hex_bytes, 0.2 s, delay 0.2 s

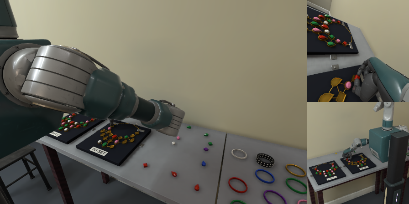R -247 456 768, 0 100 0, -31 1 95, 4, tips 18 33 107, 18 58 108, 6 45 63, -10 43 56, -22 42 51. Base. Camera 491, -1 39 92, 100 3 0

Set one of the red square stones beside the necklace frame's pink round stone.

7EE7F68308008037F3FFF800800800800800800800800800800800800800800800800800800
